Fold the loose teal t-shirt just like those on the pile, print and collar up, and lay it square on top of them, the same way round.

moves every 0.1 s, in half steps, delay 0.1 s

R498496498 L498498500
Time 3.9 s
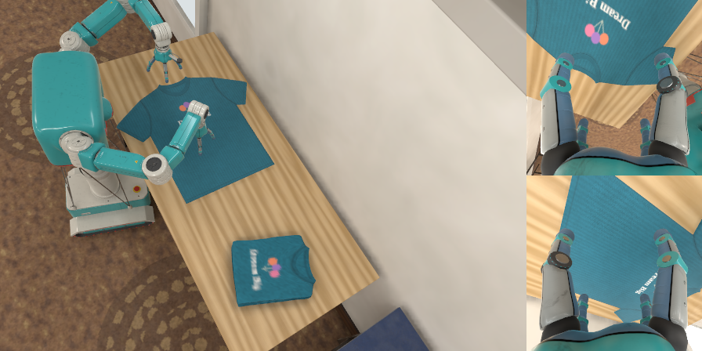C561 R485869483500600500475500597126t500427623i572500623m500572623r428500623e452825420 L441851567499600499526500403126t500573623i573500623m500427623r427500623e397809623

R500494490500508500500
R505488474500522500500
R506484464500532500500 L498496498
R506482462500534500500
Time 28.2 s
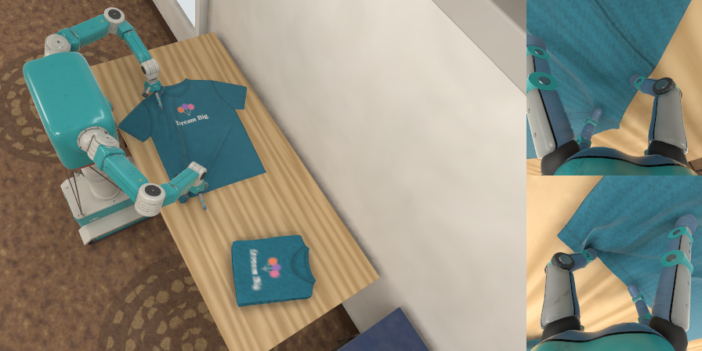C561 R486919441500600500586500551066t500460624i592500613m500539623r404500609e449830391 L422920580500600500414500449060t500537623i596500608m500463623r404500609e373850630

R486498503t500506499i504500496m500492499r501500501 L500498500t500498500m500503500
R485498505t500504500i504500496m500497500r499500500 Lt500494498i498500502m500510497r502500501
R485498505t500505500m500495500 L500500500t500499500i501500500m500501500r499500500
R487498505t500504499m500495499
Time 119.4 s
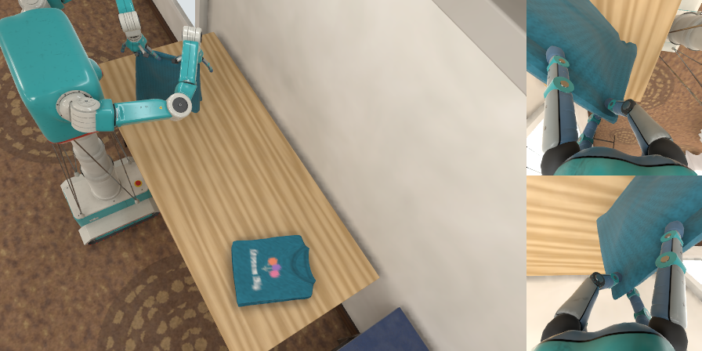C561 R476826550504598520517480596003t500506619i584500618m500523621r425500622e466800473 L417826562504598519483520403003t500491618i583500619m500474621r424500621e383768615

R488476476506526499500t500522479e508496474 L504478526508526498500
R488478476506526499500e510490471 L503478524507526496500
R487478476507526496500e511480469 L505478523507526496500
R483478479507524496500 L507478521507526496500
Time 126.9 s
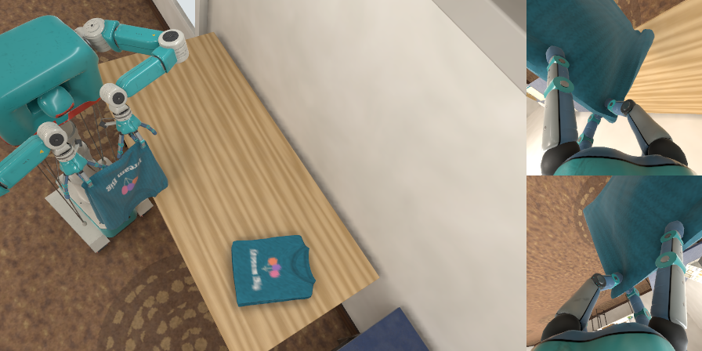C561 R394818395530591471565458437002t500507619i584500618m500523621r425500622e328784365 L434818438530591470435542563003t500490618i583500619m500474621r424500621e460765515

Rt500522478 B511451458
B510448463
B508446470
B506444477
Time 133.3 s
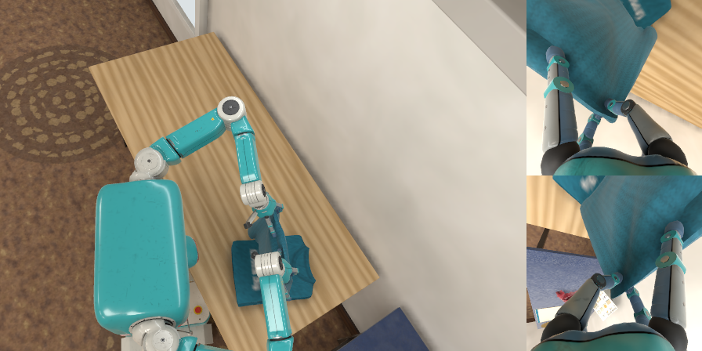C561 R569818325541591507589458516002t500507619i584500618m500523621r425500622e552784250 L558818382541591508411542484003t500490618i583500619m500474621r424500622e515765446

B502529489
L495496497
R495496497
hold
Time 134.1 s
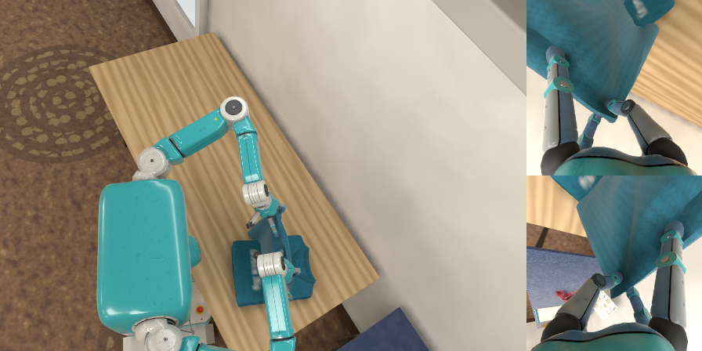C561 R570817324541591507589458515002t500507619i584500618m500523621r425500622e554784250 L560818381542591507411542485003t500490618i583500619m500474621r424500622e518765446

hold
hold
B500500500
hold
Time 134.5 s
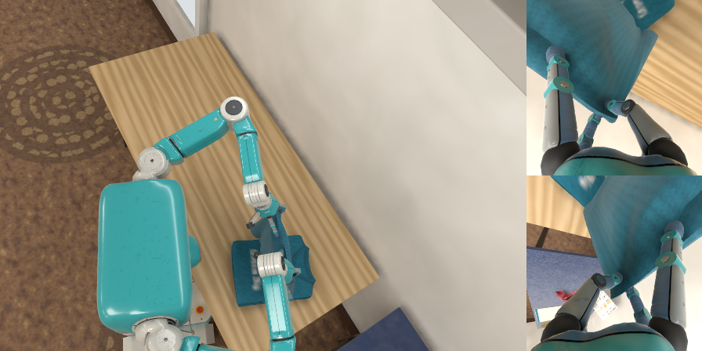C561 R570817324541591507589458515002t500507619i584500618m500523621r425500622e554784250 L560818381542591507411542485003t500490618i583500619m500474621r424500622e518765446

hold
R496496501 L494496501
R490494502
R496496501
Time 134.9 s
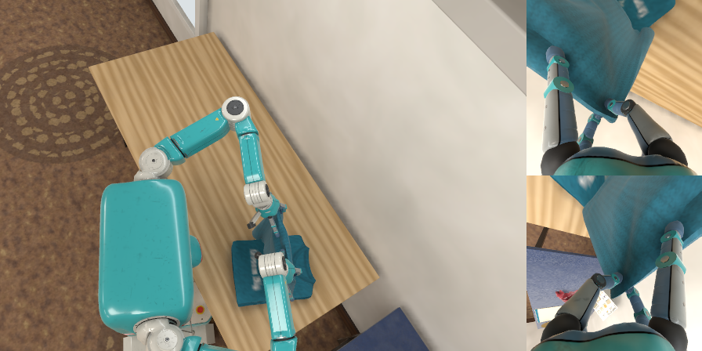C561 R571817324541591507590458515002t500507619i584500618m500523621r425500622e555784250 L560818381542591507411542485003t500490618i583500619m500474621r424500622e518765446

hold
hold
hold
R493496497 L495496497
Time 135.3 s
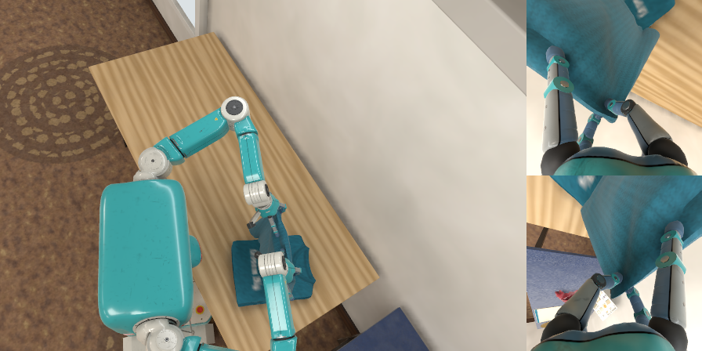C561 R571818324541591507590458515002t500507619i584500618m500523621r425500622e555784250 L560818382542591507411542485003t500490618i583500619m500474621r424500622e518765447

hold
hold
hold
R498496498
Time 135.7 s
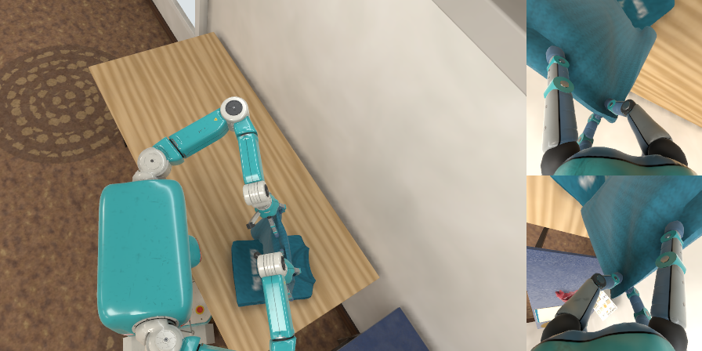C561 R571818324541591507590458515002t500507619i584500618m500523621r425500622e554784250 L560818381542591507411542485003t500490618i583500619m500474621r424500622e518765446

hold
hold
hold
hold
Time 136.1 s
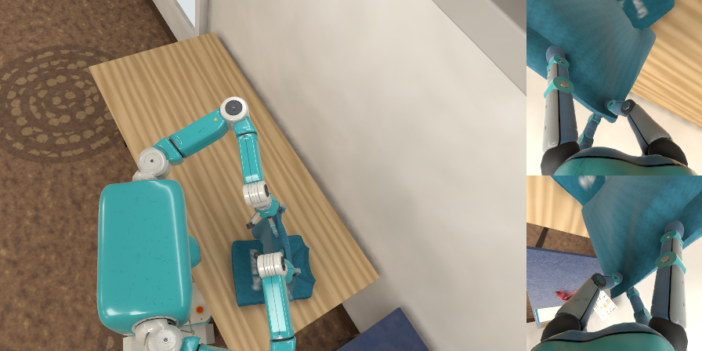C561 R570818324541591507589458515002t500507619i584500618m500523621r425500622e554784250 L560818381542591507411542485003t500490618i583500619m500474621r424500622e518765446

hold
hold
hold
hold
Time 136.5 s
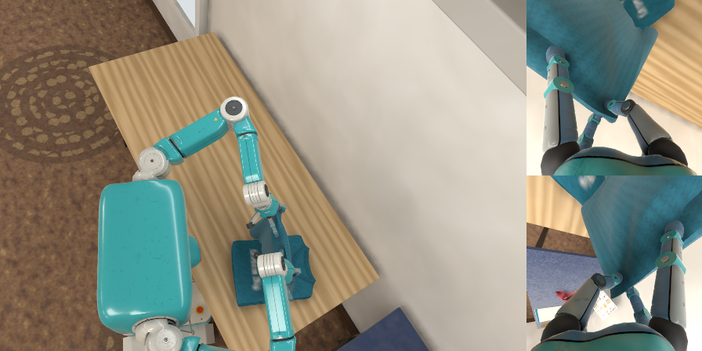C561 R570818324541591507589458515002t500507619i584500618m500523621r425500622e554784250 L560818381542591507411542485003t500490618i583500619m500474621r424500622e518765446

hold
hold
hold
hold
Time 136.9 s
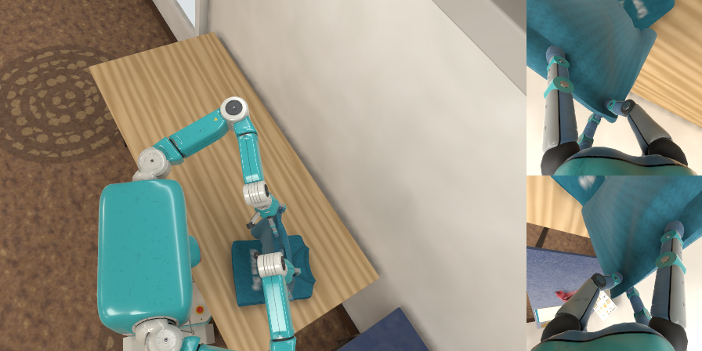C561 R570818324541591507589458515002t500507619i584500618m500523621r425500622e554784250 L560818381542591507411542485003t500490618i583500619m500474621r424500622e518765446

hold
hold
hold
hold
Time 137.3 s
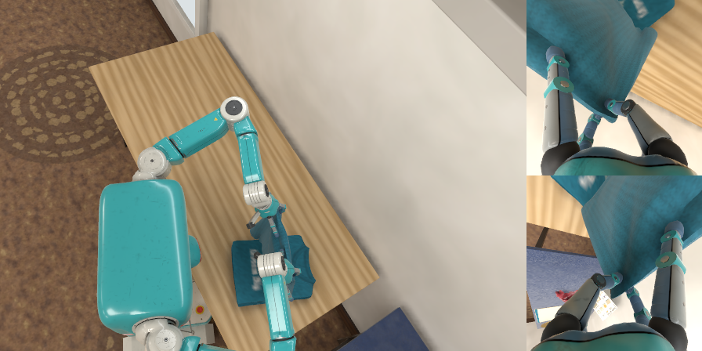C561 R570818324541591507589458515002t500507619i584500618m500523621r425500622e554784250 L560818381542591507411542485003t500490618i583500619m500474621r424500622e518765446

hold
hold
R508498500 L506498501
R517498502 L517498502
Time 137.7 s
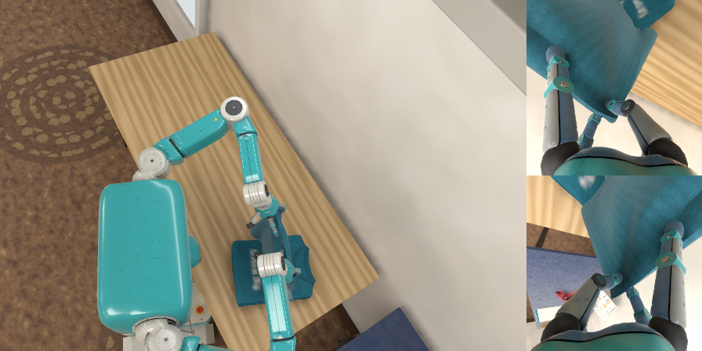C561 R571818324541591507589458515002t500507619i584500618m500523621r425500622e554784250 L560818381542591507411542485003t500490618i583500619m500474621r424500622e518765446

R523500503500500498500 L526500505500500498500
R528500504 L530500506
R531500503502500498500 L532498505502500498500
R535500502501502496500 L536498504501500496500
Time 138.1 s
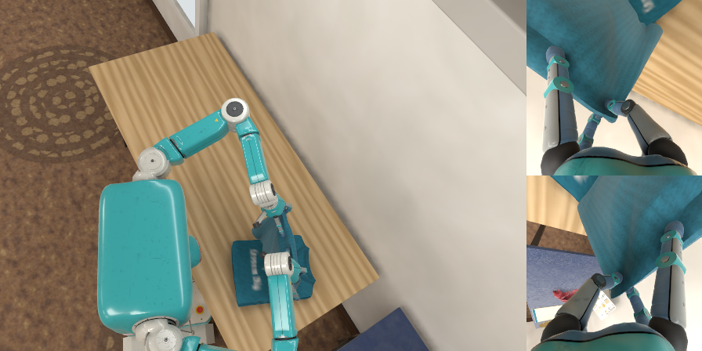C561 R577818325542590507589457515002t500507619i584500618m500523621r425500622e555785250 L566818382542590507411543485003t500490618i583500619m500474621r424500622e518766446

R537500502 L540500503
R538500506 L540500505500500498500
R542500505502500498500 L543500507499502496500
R542500505501500496500 L545500508
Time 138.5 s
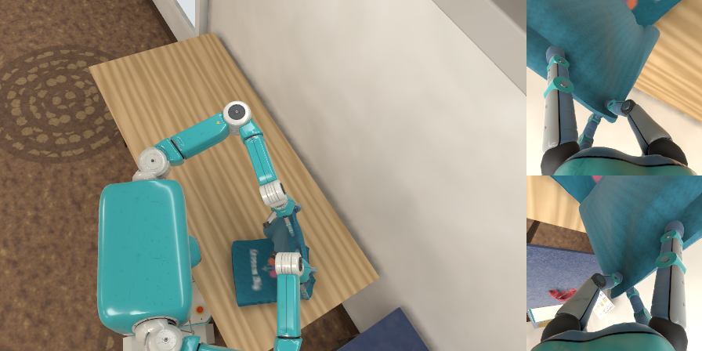C561 R586819325544590507589456514002t500507619i584500618m500523621r425500622e555785251 L576819384544589507412545486003t500490618i583500619m500474621r424500622e520767444

R544500505 L547500508501500496500
R544500505499500496500 L546500506
R544500505 L546502506
R544500505501500496500 L544502506499500496500
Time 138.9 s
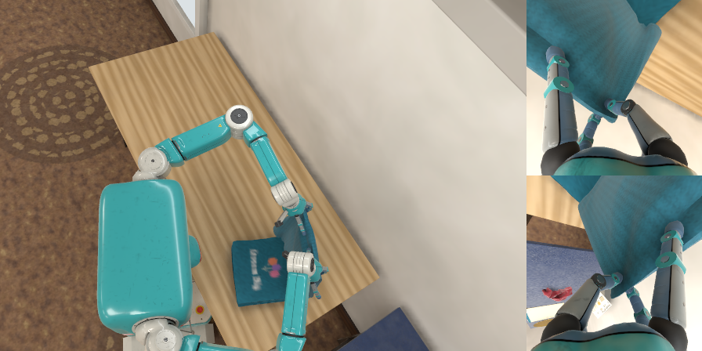C561 R596820326546589507588454514002t500507619i584500618m500523621r425500622e555786254 L587820385546588507413547486003t500490618i583500619m500474621r424500622e522769442

R542502505 L543500507501502496500
R540502503 L543498507501502496500
R538500504501500496500 L540498503
R536498504 L538500504
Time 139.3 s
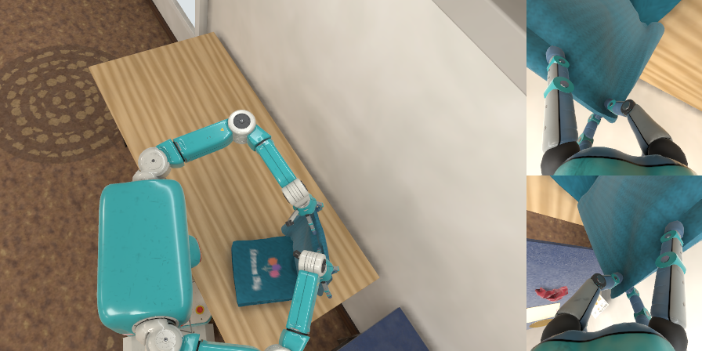C561 R606821327547588507587453513002t500507619i584500618m500523621r425500622e556786257 L597820387548587507414549487003t500490617i583500619m500474621r424500622e524771439

R531498503500502498500 L534500505500500498500
R527498502500502498500 L530498506499500496500
R523498503 L524498505
R519498502 L519498502502500498500
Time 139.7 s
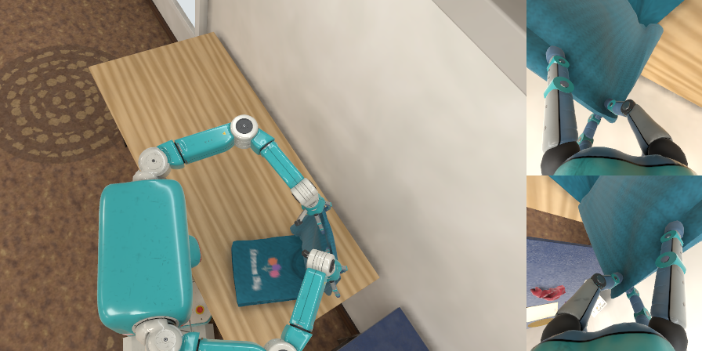C561 R614821328548587507586451512002t500507619i584500618m500523621r425500622e556787261 L605821388549587506414550487003t500490617i583500619m500474621r424500622e526773435

R511498502 L510498500
L502496500
R496496499500500498500
hold
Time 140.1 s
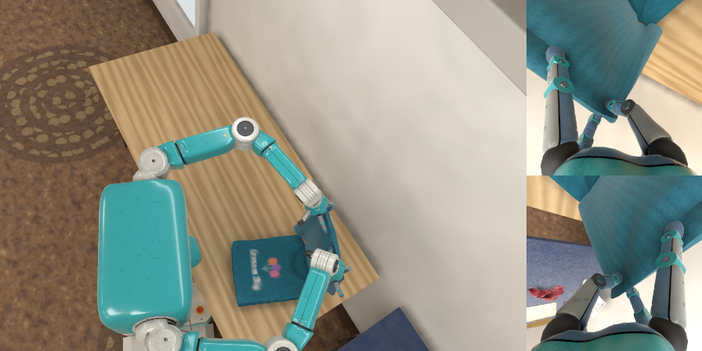C561 R616822329549587507586451512002t500507619i584500618m500523621r425500622e556787263 L607821389550586507414550488003t500490617i583500619m500474621r424500622e527774433

R498496498
hold
hold
hold
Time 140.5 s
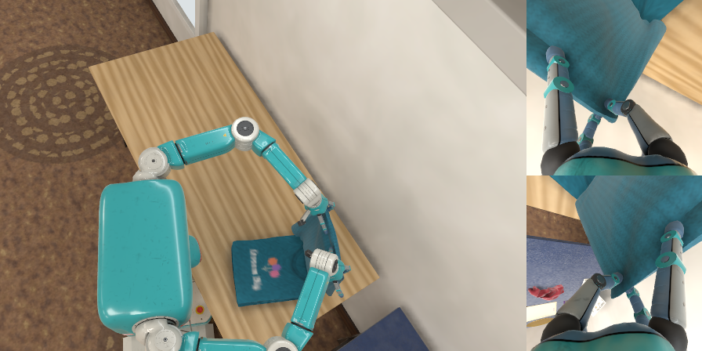C561 R616822328549587506586451512002t500507619i584500618m500523621r425500622e556787262 L607821389550586507414550488003t500490617i583500619m500474621r424500622e527774433

hold
hold
hold
hold
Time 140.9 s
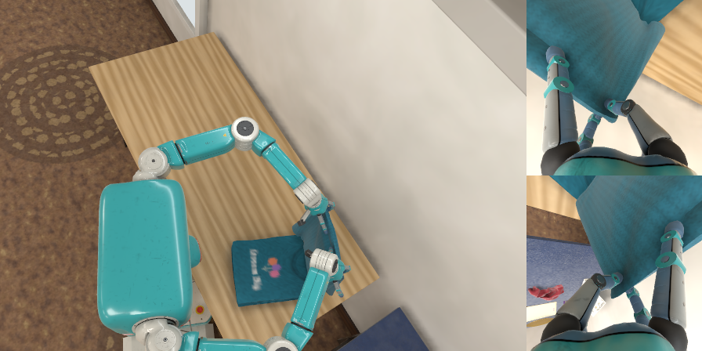C561 R616821329549587506586451512002t500507619i584500618m500523621r425500622e556787262 L607821389550586507414550488003t500490617i583500619m500474621r424500622e527774433

hold
hold
hold
hold
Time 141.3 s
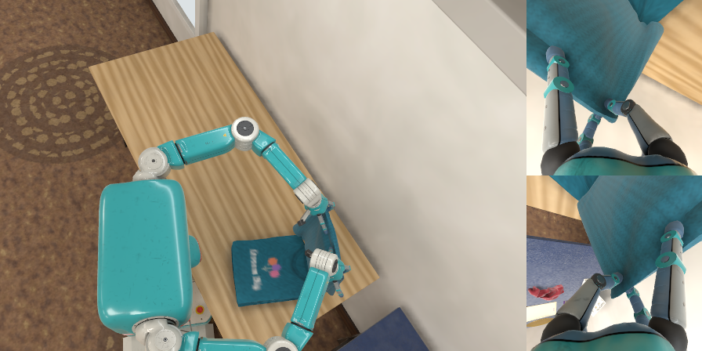C561 R616821329549587506586451512002t500507619i584500618m500523621r425500622e556787262 L607821389550586507414550488003t500490617i583500619m500474621r424500622e527774433

hold
hold
hold
hold
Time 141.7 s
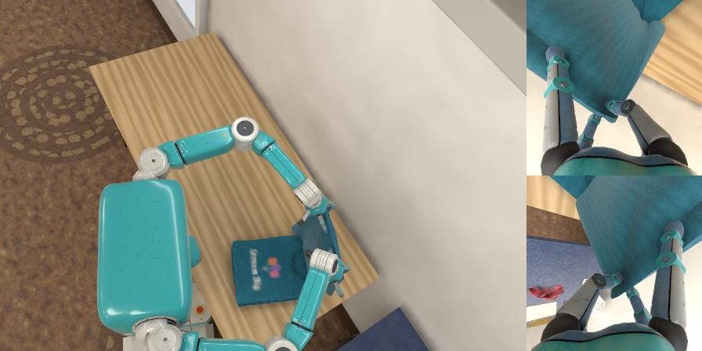C561 R616821329549587506586451512002t500507619i584500618m500523621r425500622e556787262 L607821389550586507414550488003t500490617i583500619m500474621r424500622e527774433

R506496501502500498500 L506496501499500496500
R517498502501500494500e501492506 L517498502501500494500
R526500505500500492500e500496510 L525500503501500494500
R530500504502500491500 L530500504500500492500
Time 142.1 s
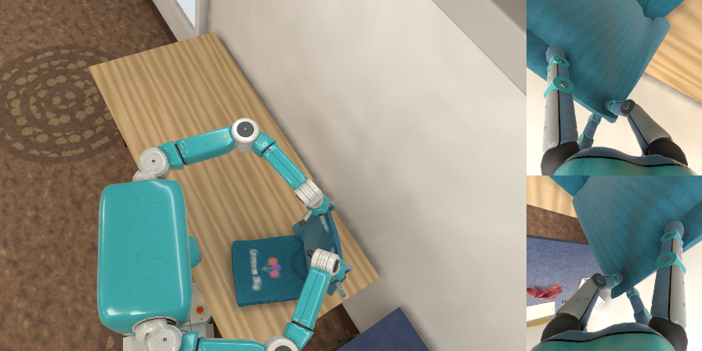C561 R619822329551585507585448512002t500507619i584500618m500523621r425500622e556786263 L610822389552585507416553488003t500490617i583500619m500474621r424500622e527774433

R530500504502498491500 L530500506502500489500
R530504504500498490500 L530504506502500491500
R530504506502500489500 L531504503502500489500
R532506505502500489500 L531508503500498490500
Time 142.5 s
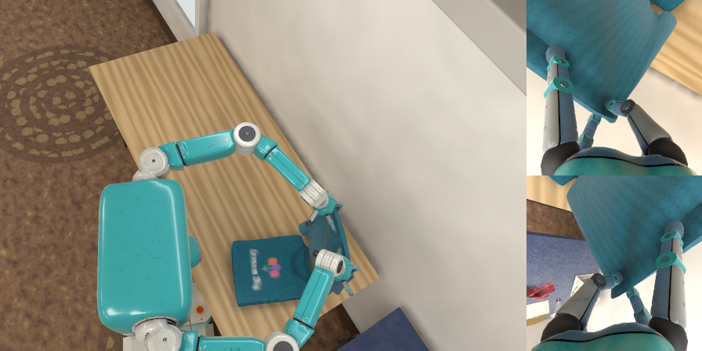C561 R626823330557582508581442512002t500507619i584500618m500523621r425500622e556787266 L618822390558581508419558489002t500490617i583500619m500474621r424500622e529776430

R530510504502500489500 L530508504500498490500
R528512504502500491500 L527510502502500489500
R523514503500500492500 L523514503502500491500m500538475
R519516504500500492500 L521516502501500494500
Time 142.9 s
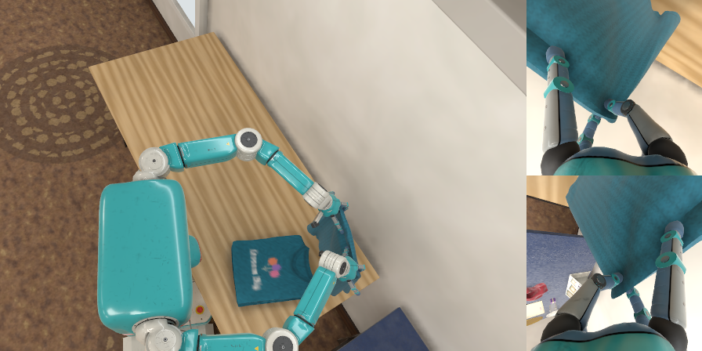C561 R633826331562578509577437511002t500507618i584500618m500523621r425500622e556789269 L625825391563577509424564489002t500490617i583500619m500474621r424500622e530779426

R517514502501500494500 L517516502501500494500
R513514501501500494500m500462473 L513514501501500494500
R504516501 L504516501m500538474
R498518498 L498518500
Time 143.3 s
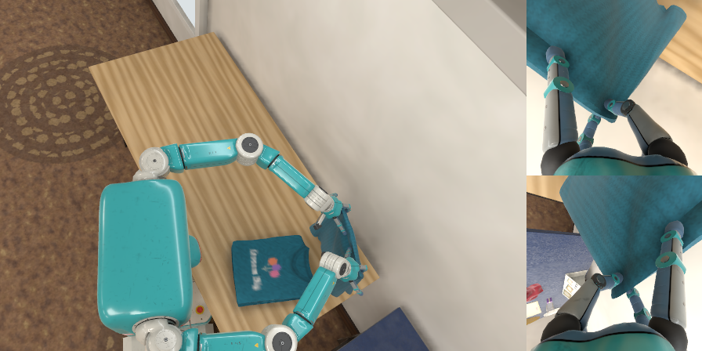C561 R637830332566575509574434511002t500508618i584500618m500523621r425500622e556792271 L629829392566574509427567489002t500490617i583500619m500474621r424500622e531782423

R493520497 L494520499
R493520497m500462472 L491520498
R491518498t500522479 L491518498
R487516499 L489516498
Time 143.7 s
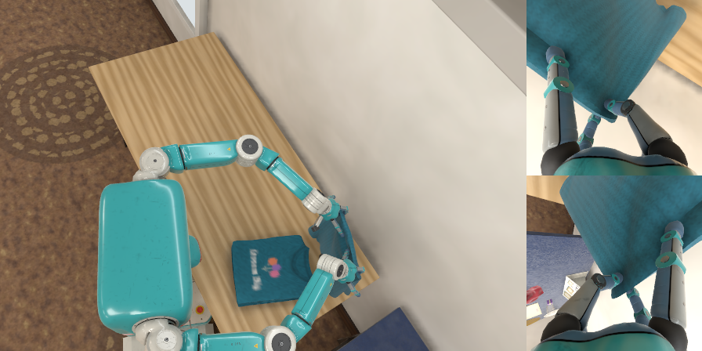C561 R637835331566575509574433511002t500508618i584500618m500523621r425500622e556795271 L628835392566574509427567489002t500490617i583500619m500474621r424500622e531785424

R483514498 L483514498
R479512497 L477512497
R472510496500500502500e500502480 L473510498498500502500
R467508497501500504500 L468508495
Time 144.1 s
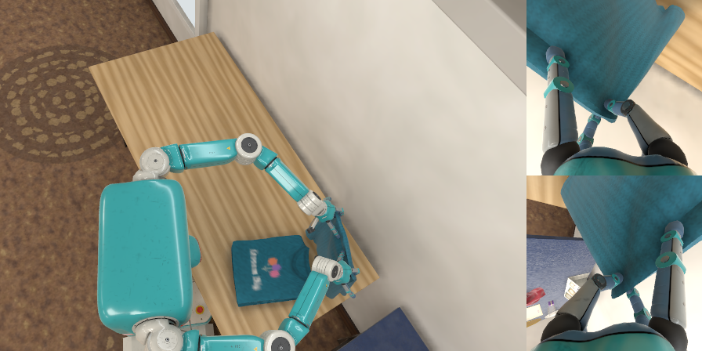C561 R633839331566575509574434511002t500508618i584500618m500523621r425500622e555797268 L624839391566574509426567489002t500490617i583500619m500474621r424500622e530786426

R464508494499500504500 L462506494500500502500
R460510495499500504500 L458508495501500504500
R457508493 L458508495499500504500
R456508494501500504500 L457508493499500504500
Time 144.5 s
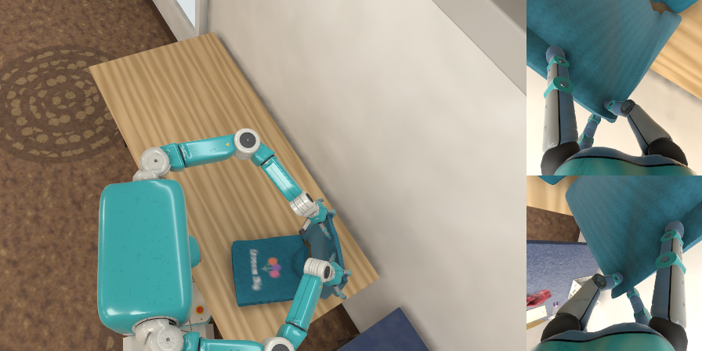C561 R625842330564577509576436511002t500508619i584500618m500523621r425500622e555798263 L616841390564576509425565489002t500490617i583500619m500474621r424500622e529786431

R457510493499500504500 L458510495499500504500
R460510495499500504500 L460512495499500504500
R460512495499500504500 L460512497499500504500
R462510494499500504500 L460510495499500504500
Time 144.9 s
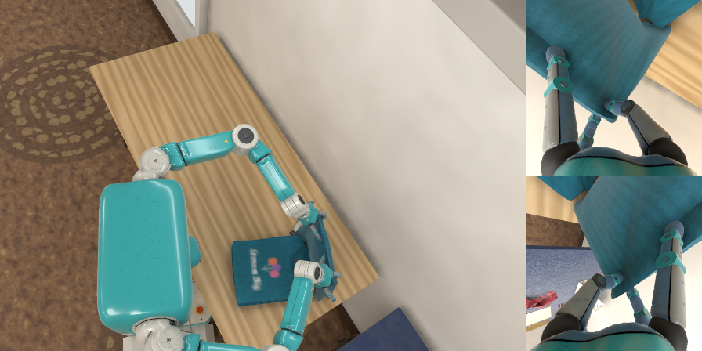C561 R616845329561579508578438511002t500508619i584500618m500523621r425500622e554800259 L608845389562578508423562489002t500490617i583500619m500474621r424500622e527786435

R462512494499500504500e497504484 L460510495499500504500
R460512495499500506500e497504484 L462510494499500504500
R462512496e497506486 L462512494499500504500
R464512496499500504500t500522478 L464514494499500506500
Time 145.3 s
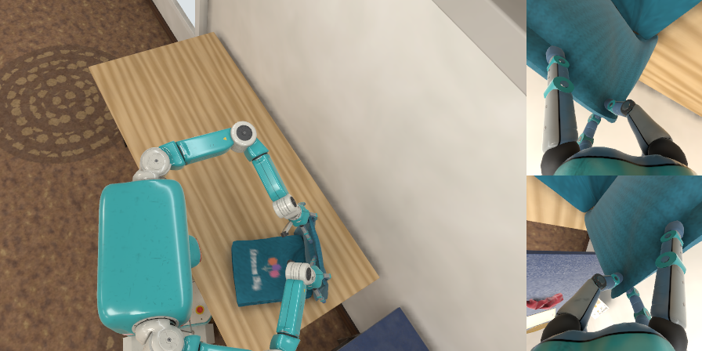C561 R608848327558581508580441511002t500508619i584500618m500523621r425500622e554802255 L599848387559580508421560488002t500490617i583500619m500474621r424500622e525787438

R466514495499498504500 L466514495
R468516495499500504500 L469514497501498504500
R468518495499500504500 L469516497499498504500
R470516496499500504500 L470518496499500504500
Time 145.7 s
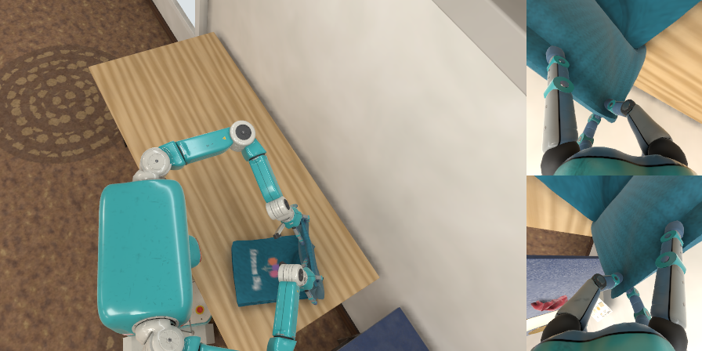C561 R601852326555583507582444512002t500508619i584500618m500523621r425500622e553804253 L592852386556582508418557488002t500490617i583500619m500474621r424500622e525788440

R472516496499500504500 L472518496
R475518497 L474516495498500502500
R477518497500500502500 L476516495499500504500
R477516497501500504500 L479516497
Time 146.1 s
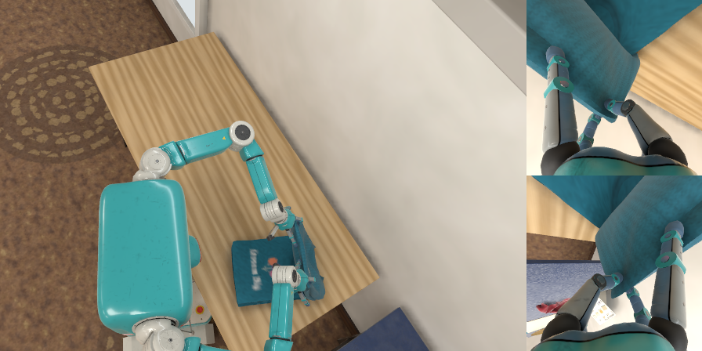C561 R595857326553584507583446512002t500507619i584500618m500523621r425500622e552807252 L587857386554584507417554488002t500490617i583500619m500474621r424500622e524790441

R479516497 L479516497500500502500
R481514496498500502500 L481516496498500502500
R483512498 L483514498498500502500
R485512499500500502500 L485512499500500502500
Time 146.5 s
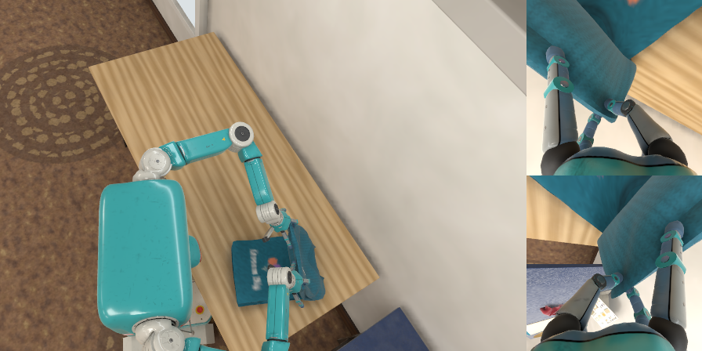C561 R591861325551585507585448512002t500507619i584500618m500523621r425500622e551809251 L583861385552585507416553487002t500490617i583500619m500474621r424500622e523793442

R489508498 L489506498500500502500
R496500499
L498496500
hold
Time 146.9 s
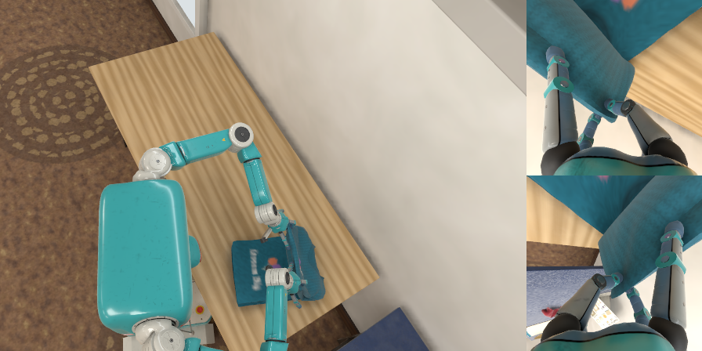C561 R590863325551586507585449512002t500507619i584500618m500523621r425500622e550811250 L581863385551586507415552488002t500490617i583500619m500474621r424500622e523794442

hold
hold
hold
hold
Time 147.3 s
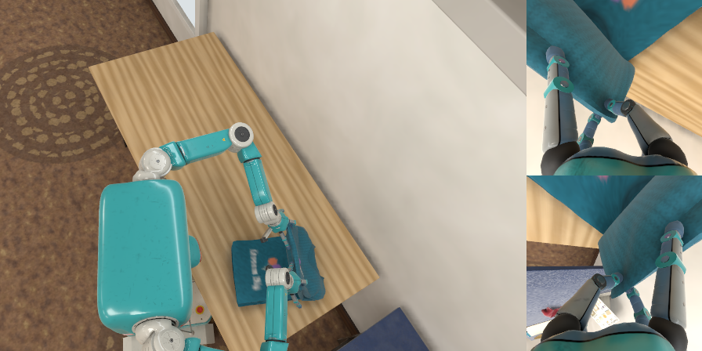C561 R590863325551586507585449512002t500507619i584500618m500523621r425500622e550811250 L581862385551586507415552488002t500490617i583500619m500474621r424500622e523794442

L498496500
hold
hold
hold
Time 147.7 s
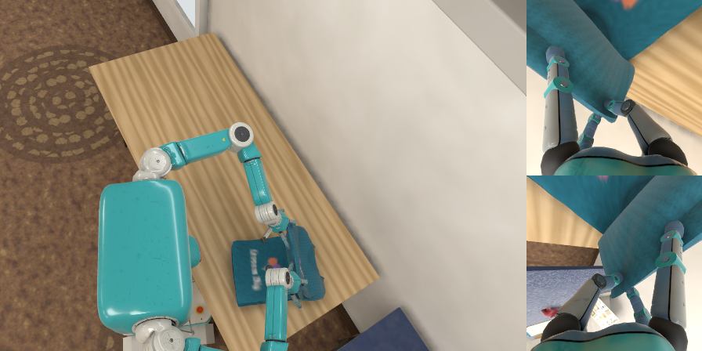C561 R590863325551586507585449512002t500507619i584500618m500523621r425500622e550811250 L581862385551586507415552488002t500490617i583500619m500474621r424500622e523794442

R489504498500500502500 L491504498
R481512498498500502500 L483512498500500502500
R477518497499500504500 L477518497499500504500
R475520497 L475518497499500504500
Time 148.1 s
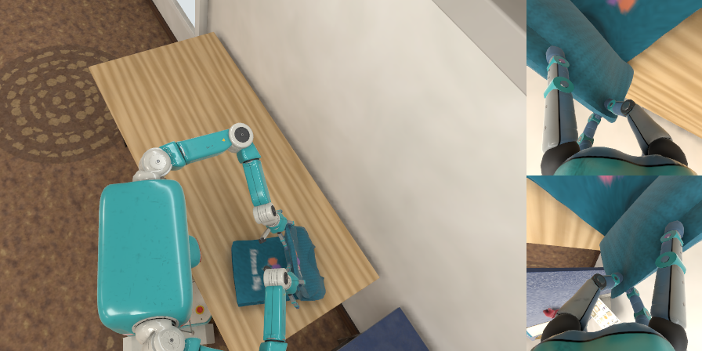C561 R587865325550587507586450512002t500507619i584500618m500523621r425500622e550812250 L579865385550586507415551488002t500490618i583500619m500474621r424500622e523795442

R471522498499500504500e495508497 L471520498499500504500
R469522497499498504500 L469524497499500504500
R467526497499498504500 L467526497499500504500
R466528495499500506500 L466528495499500506500
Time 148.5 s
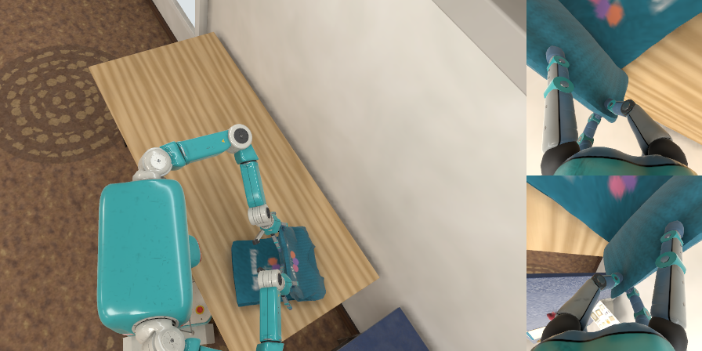C561 R581870324547588507587453513002t500507619i584500618m500523621r425500622e549814250 L573870384547588506413548487002t500490618i583500619m500474621r424500622e522797443

R466528495499500506500 L466528495499500506500
R464530496499500506500 L464528496499500506500
R462530496499500506500 L464530494499498504500
R464528494499500504500 L464530494499498504500
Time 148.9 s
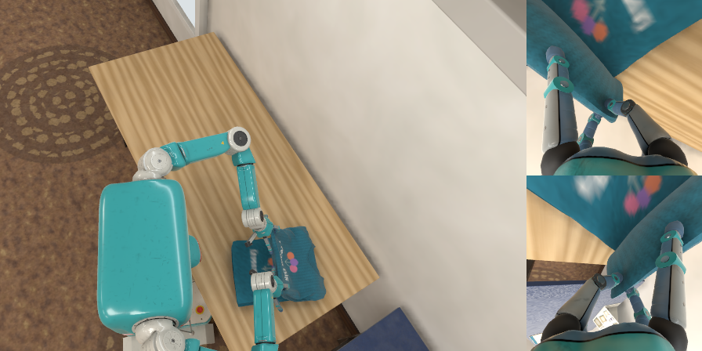C561 R574878323542590506590457513002t500507619i584500618m500523621r425500622e547819249 L566877383543590506411544487002t500490618i583500619m500474621r424500622e521802443

R464530494499500504500 L464528496499500506500
R466528495499500506500 L466528495499500506500
R468526495 L468526495499500504500
R469524497499500504500e494512499 L468524495499500504500
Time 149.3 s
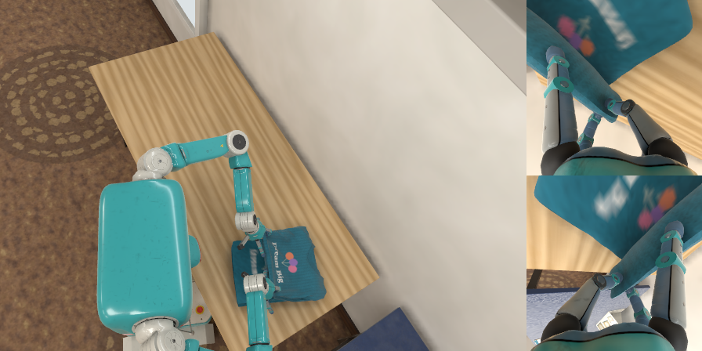C561 R566885322539592505591461513002t500507619i584500618m500523621r425500622e544823248 L558885382540592505409540487003t500490618i583500619m500475621r424500622e520806443

R470524496499500504500 L470522496499500504500
R475520497499500504500 L475520497499500504500
R477516497 L477518497
R479514497500500502500 L479514497500500502500
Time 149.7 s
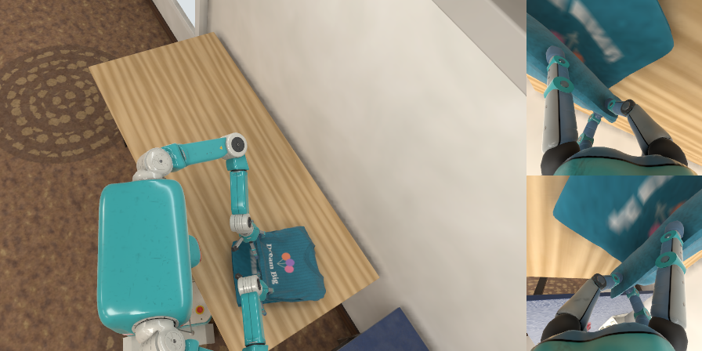C561 R561890321536593505592464513002t500507619i584500618m500523621r425500622e543826248 L553890381537593505408537486003t500490618i583500619m500475621r424500622e519811443

R485508497500500502500 L487506497500500502500
hold
hold
hold
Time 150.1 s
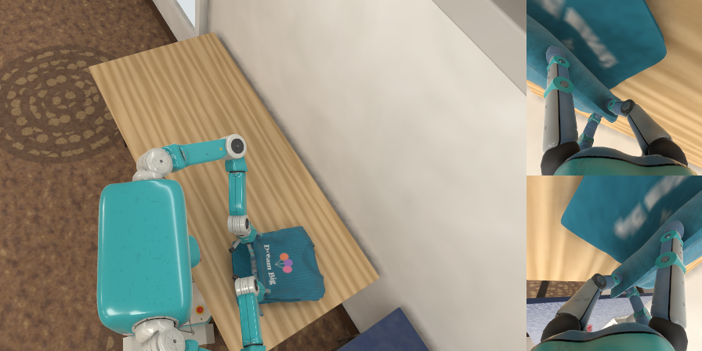C561 R558892321535593505593464513002t500507619i584500618m500523621r425500622e541828248 L551892381536593505408536487003t500490618i583500619m500475621r424500622e518812442

L498498500
R500496500
L498500500
hold
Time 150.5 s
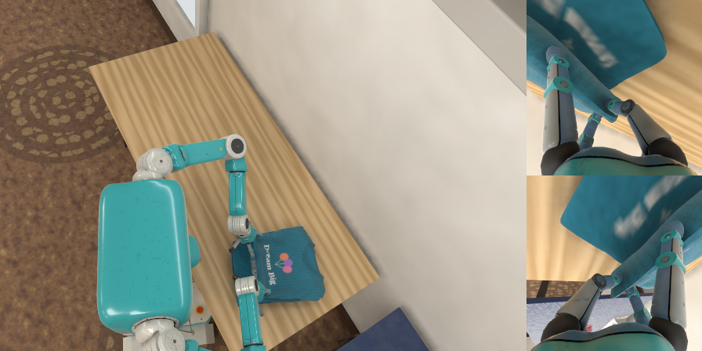C561 R559892321535593505593464513002t500507619i584500618m500523621r425500622e541828248 L551892381536593505408536487003t500490618i583500619m500475621r424500622e518812442

hold
hold
hold
R491504498 L492502500
